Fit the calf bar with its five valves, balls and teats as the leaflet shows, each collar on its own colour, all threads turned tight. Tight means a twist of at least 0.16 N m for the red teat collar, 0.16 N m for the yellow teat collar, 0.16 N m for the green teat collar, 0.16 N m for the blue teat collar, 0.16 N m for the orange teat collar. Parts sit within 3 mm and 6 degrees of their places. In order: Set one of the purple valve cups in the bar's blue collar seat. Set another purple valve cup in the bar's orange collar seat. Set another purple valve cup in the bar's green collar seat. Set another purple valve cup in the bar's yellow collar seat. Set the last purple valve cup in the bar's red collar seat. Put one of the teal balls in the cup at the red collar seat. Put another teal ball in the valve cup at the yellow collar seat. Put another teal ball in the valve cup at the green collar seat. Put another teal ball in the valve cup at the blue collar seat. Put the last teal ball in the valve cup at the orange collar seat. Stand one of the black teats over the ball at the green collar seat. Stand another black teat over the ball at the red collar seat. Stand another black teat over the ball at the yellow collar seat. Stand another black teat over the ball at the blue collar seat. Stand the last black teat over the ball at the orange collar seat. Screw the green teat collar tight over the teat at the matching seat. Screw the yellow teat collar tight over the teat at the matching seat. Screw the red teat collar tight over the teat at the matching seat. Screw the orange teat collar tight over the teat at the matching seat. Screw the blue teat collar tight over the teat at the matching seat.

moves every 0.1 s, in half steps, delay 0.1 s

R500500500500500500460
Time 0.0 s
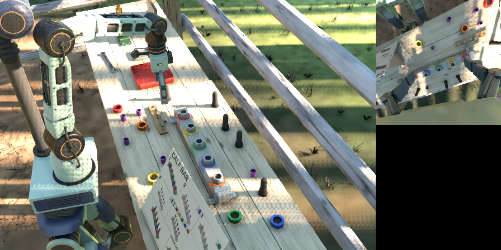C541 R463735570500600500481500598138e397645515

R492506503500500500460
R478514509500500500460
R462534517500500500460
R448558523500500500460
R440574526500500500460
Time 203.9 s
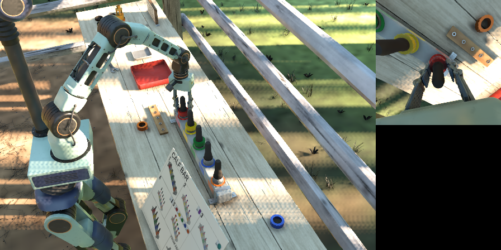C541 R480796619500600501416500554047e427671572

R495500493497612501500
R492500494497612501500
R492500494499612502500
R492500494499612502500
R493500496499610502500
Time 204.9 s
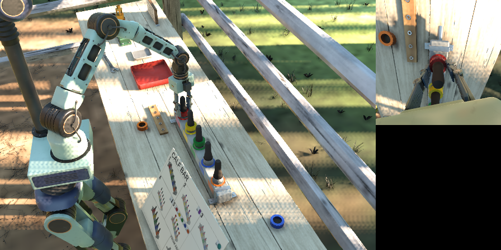C541 R480796618501600500584499554047e416674586

R496500500500610500500
R496500500500610500500
R497500501500598500500
R497500501500584500500
R500500500500574500500e482514522
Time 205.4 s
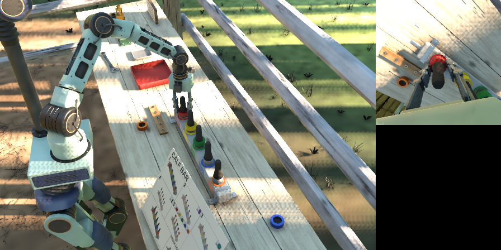C541 R479796618500600500589500454047e409678594

R500500500500568500500
R500498500500560500500
R500498500500550500500
R501498498500532500500
R501498498500520500500
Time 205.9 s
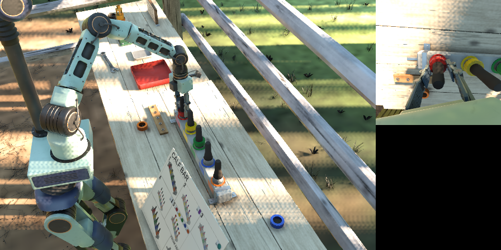C541 R479796618500600500559500419047e407680598

R500500500500496500500
hold
hold
hold
hold
R500500500500498500511
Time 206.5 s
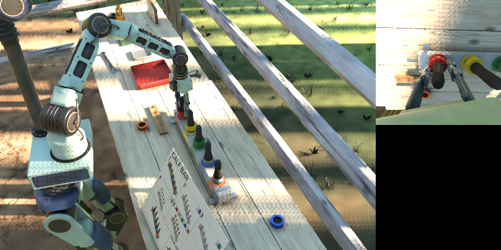C541 R479796618500600500558500419047e407680598

hold
hold
hold
R500494500
R500478500
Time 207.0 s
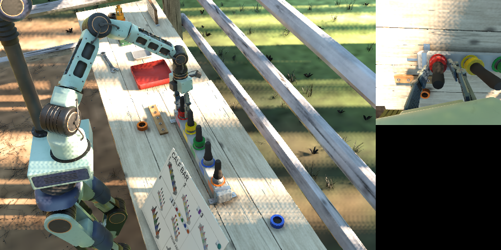C541 R479796618500600500559500419058e407680598

R500456500501500498500
R500430500
R499414502500498500500
R500414500500494500500
R501430498499480502500
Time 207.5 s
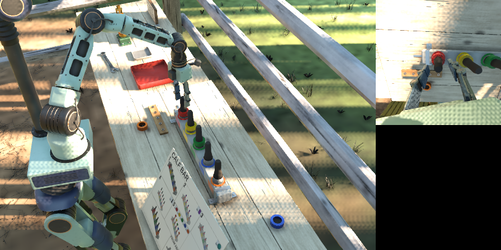C541 R479779618501600500560500420058e403674594

R509450496499448502500
R517466493499420502500
R519474494500412500500
R513476497500408500500
R496480504500408500500
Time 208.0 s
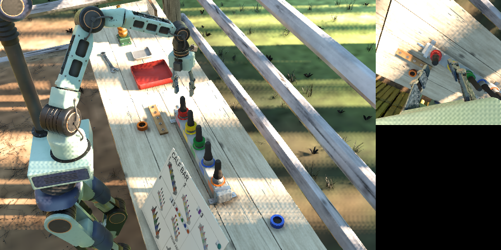C541 R482767616500600500595500469058e405668586

R482492509500420500500
R481506506500454500500
R487514503500484500500
R495514502
R497508501
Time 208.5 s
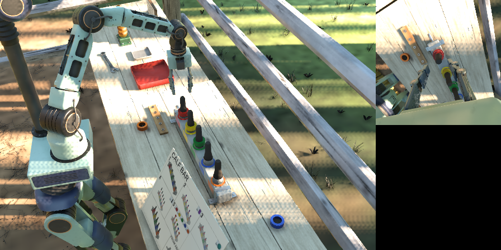C541 R479767618501600500599499516058e405664582

R500502500500500500500
hold
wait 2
B500498500
B501495500
R500500500 B502490500
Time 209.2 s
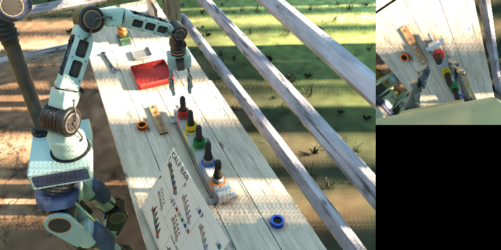C541 R479768617501600500599499516058e406665581

B502485500
B502480500
B503476500
B504473500
B505469501
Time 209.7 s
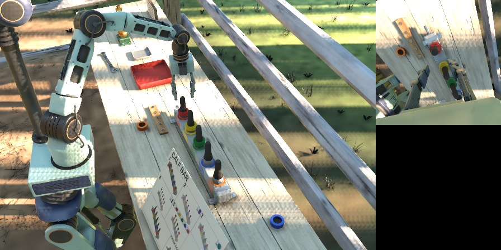C541 R483768606501600500599499516058e409665570

B505467501
B505465500
B505464500
B505463500
B505463500
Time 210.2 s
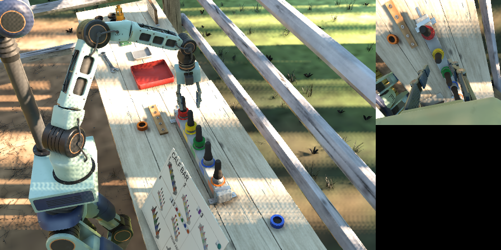C541 R489768588501600500599499516058e416665552

B505464500
B505465500
B504467500
B504470501
B504473501
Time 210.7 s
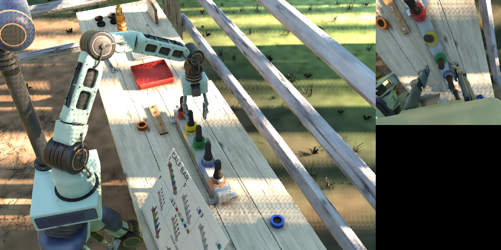C541 R494768571501600500599499516058e421665537

B503477500
B502481500
B502485500
B502490500
B501495500
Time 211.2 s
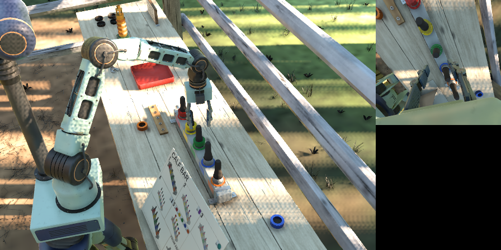C541 R498768561501600500599499516058e425665525

hold
hold
hold
hold
R482494504500490500508
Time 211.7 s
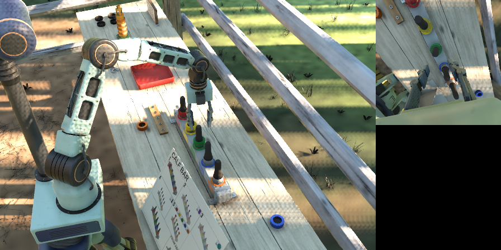C541 R498768561501600500599499516058e425665525

R461488512499480502500
R434492525500466500500
R415504536500452500500
R404514544499442502500
R409520548499438502500
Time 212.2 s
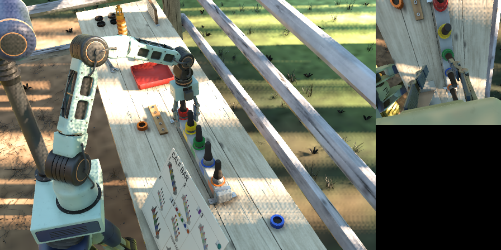C541 R480768568500600500586500550066e416659521

R412528554500434500500
R416532556500434500500
R419536558500432500500
R422542561499428502500
R428544562499430502500
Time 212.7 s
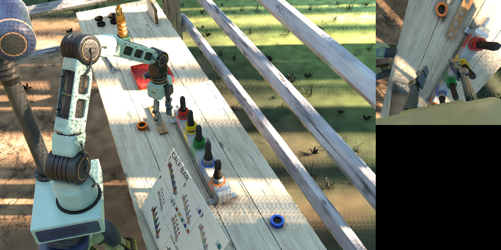C541 R459776582501600500544500590066e412660523

R431546566502430501500
R435550566502432501500
R438554570502432501500
R443556570502438501500
R447558570502442501500
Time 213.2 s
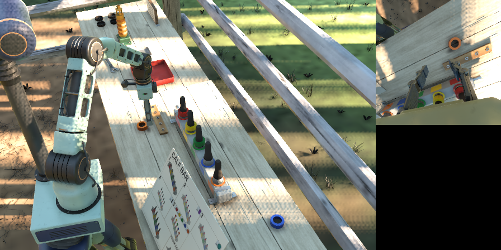C541 R439791603500600500474500597066e411670537

R455558567502448501500
R464554558500458500500
R476542539500474500500
R486528524502490501500
R496514512
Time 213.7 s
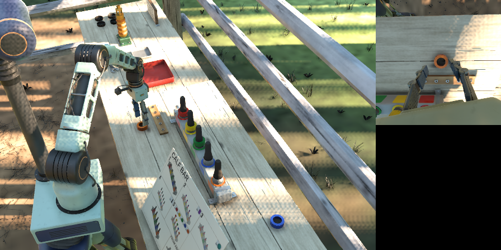C541 R431804616500600499445501583066e411682547

R500506504
R500504500
hold
R500500500
hold
R500502500
R501514503
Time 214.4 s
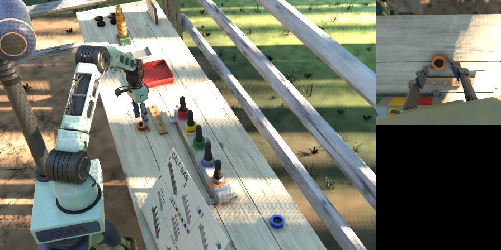C541 R430805617500600500445500583066e411684548

R500526504500498500500
R501534503
R502534501
R500526500
R500514500
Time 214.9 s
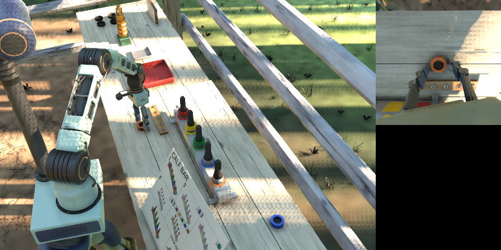C541 R430813617500600500444500583066e412689551

hold
hold
R500500500500500500477
hold
hold
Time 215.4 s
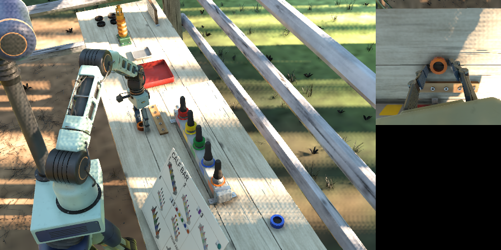C541 R430814617500600500444500583064e412689551

hold
hold
hold
R504484493500494500500
R508466479500484500500
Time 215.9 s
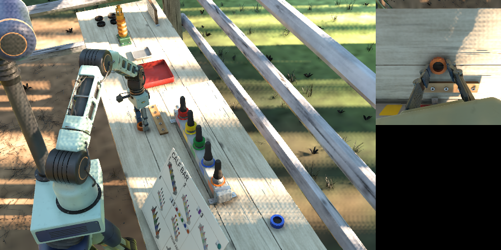C541 R430814617500600500444500583046e412689551

R521450454500468500500e511446461
R533444434500452500500e521434446
R541444422500442500500e531434437
R543448419499438502500
R546452418497434501500
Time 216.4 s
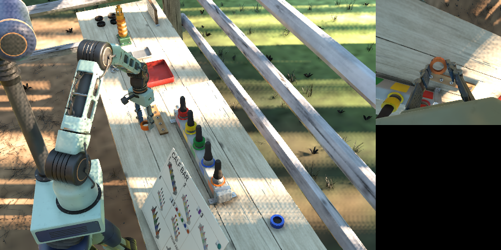C541 R439798599500600501413499549046e419671535

R550454418497430501500
R551456421497428501500
R553456421497426501500
R555458422498424499500
R559460422500422500500
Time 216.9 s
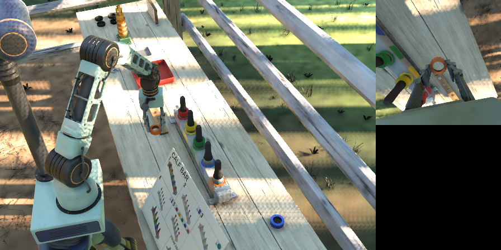C541 R452787579500600501401500489046e426661519

R559462422500422500500
R561464423498422499500
R562466426498422499500
R566468426499420502500
R568470427499422502500
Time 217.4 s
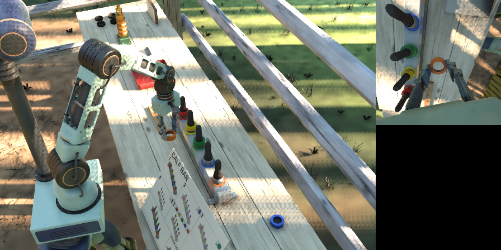C541 R471776556500600501440500420046e432654497

R570470428500422500500
R570472428499424497500
R572476429499428497500
R575480430500430500500
R576482433500432500500e525508468
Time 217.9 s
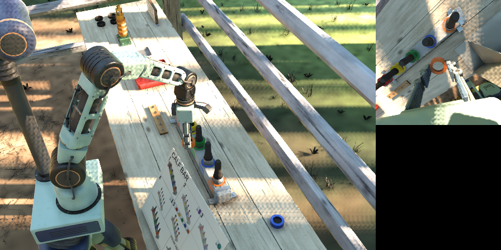C541 R488769538500600501499501400046e435653486

R581484433500436500500e528512471
R579488437498440499500e534516468
R572496447498452499500e543524459
R562500457500466500500e552532441
R539504472501482498500e540528446
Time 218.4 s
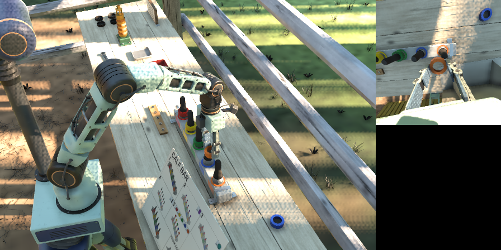C541 R510767520499600500552500415046e447660472

R521506486e522518469
R505506498e511510488
R502506501e508506493
hold
hold
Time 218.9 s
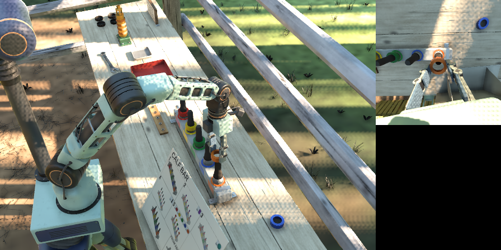C541 R513768518500600500554500416046e451662467

hold
R498518499e511510492
R498538499e523522485
R500558500
R500570500
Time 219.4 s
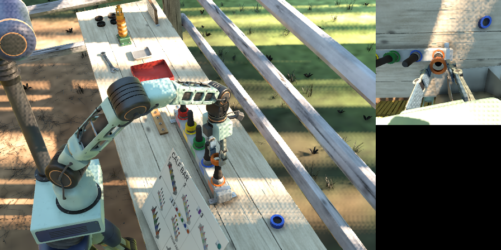C541 R513775518500600500554500416046e455666466

R500572500
R500564500500500500500
R500544500
R500528500
R498522499
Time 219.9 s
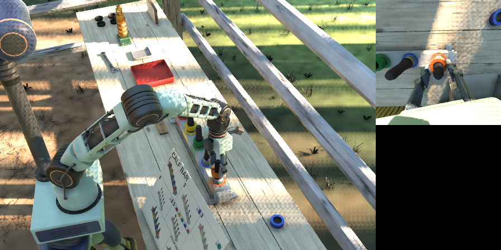C541 R513790518500600500554500416046e461671467

R500520500
R500518500
R500516500
hold
hold
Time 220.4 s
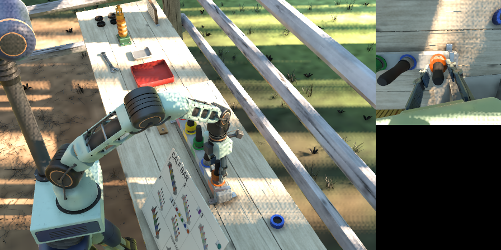C541 R513793518500600500554500416047e463673467

R497510501500550500500
R497510501500600500500
R498508499499618502500
R498508499499620502500
R498508499499622502500
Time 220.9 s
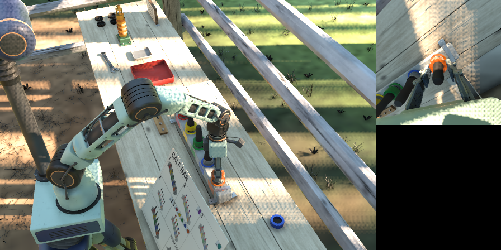C541 R513793518500600501488501401046e460671472

R498508499499620502500
R499508497499620502500
R499508497499622502500
R497508496499622502500
R497508496497620501500
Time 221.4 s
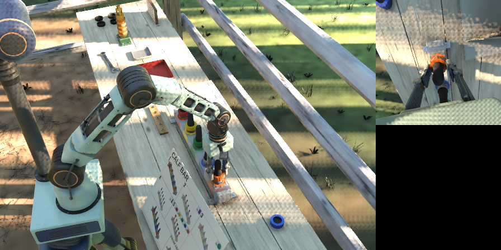C541 R513793519501600501402501478046e455667484

R497508496497622501500
R497506496499620502500
R496506496499620502500
R496506496499620502500
R496506496498620504500
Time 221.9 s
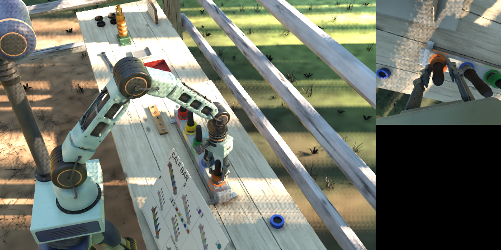C541 R514794519501600501430500571046e452666492

R496506496499622502500
R495506497499620502500
R495506497501620503500
R495506497501620503500
R495506497499622502500
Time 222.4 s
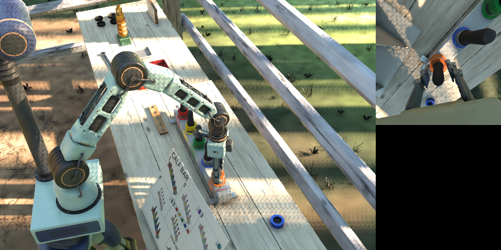C541 R514794519501600500534500594047e449666501

R496506498499622502500
R496506498499620502500
R496506498500622500500
R496506498500620500500
R498506499499620502500
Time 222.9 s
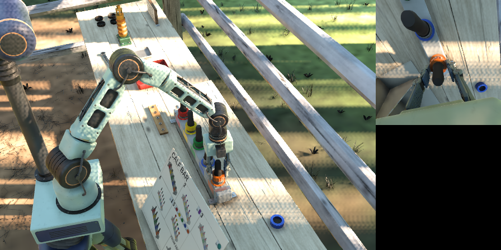C541 R513794518500600500600500510046e446668511

R498506499499618502500
R498506499500620500500
R498506499499612502511
R500506500499572502500
R501504498
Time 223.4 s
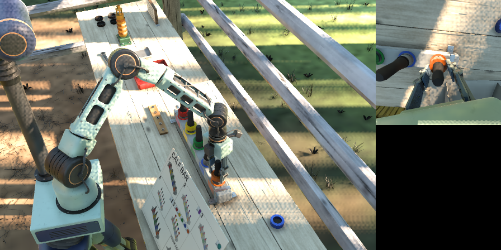C541 R513795518500600500559501419050e442672521

hold
R498500499500492500500
R499500502500450500500
R499500502500406500500
R500500500500386500500
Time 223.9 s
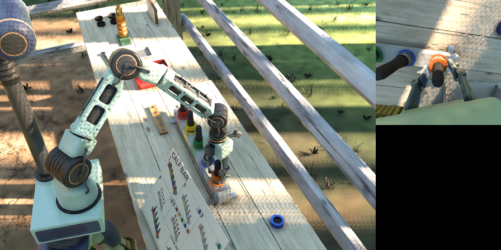C541 R513795518500600500581500441058e443671519

R500500500500382500500
R500500500500382500500
R500500500502382501500
R500500500502382501500
R500500500500382500500
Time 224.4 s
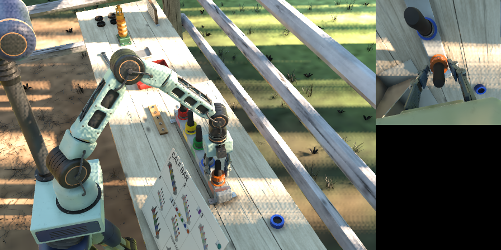C541 R513795518500600500593500537058e446668510

R500500500500382500500
R500500500502382501500
R500500500502380501500
R500500500500382500500
R500500500500380500500
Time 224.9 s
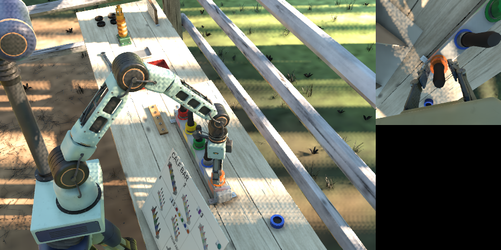C541 R513795518500600500496500600058e451666498

R500500500502382501500
R500500500502382501500e512500472
R500500500500382500500
R497502501500382500500
R498502499500382500500
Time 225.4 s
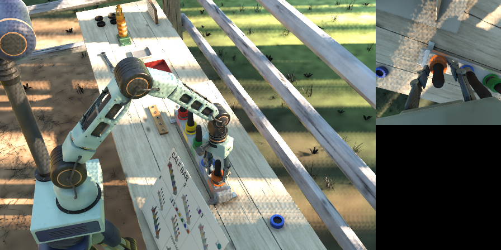C541 R513795518500600500413500550058e453666492

R500500500500380500500
R500500500500382500500
R500500500502382501500
R500500500502382501500
R500500500500382500500
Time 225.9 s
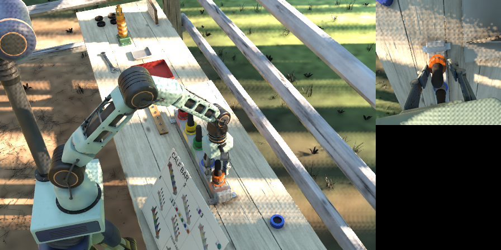C541 R513795518500600500418500443058e457668482

R500500500500382500500
R500500500502380501500
R500500500502382501500
R500500500500382500500
R499502502501388498486
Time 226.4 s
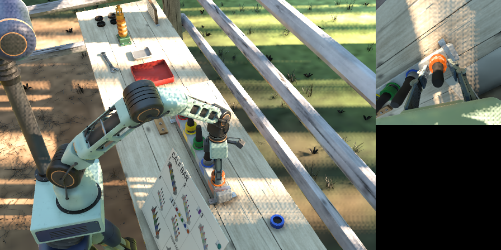C541 R513795518500600500515500401058e461672472

R500502500503430499500
R500500500
hold
hold
R499500502500500500495
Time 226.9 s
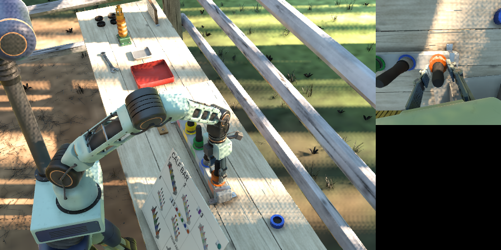C541 R513795518500600500554500416047e463674467

hold
hold
R499500502500550500500
R499500502499600502500
R500500500499620502500
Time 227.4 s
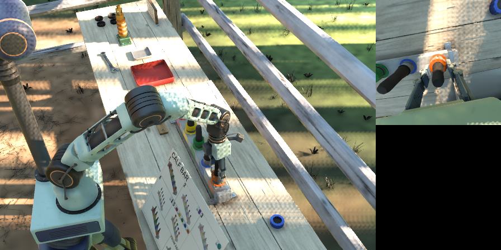C541 R513795518500600500532500405047e462673468

R500500500500620500500
R501500498498618499500
R501500498498620499500
R499500497498618499500
R500500496497618501500
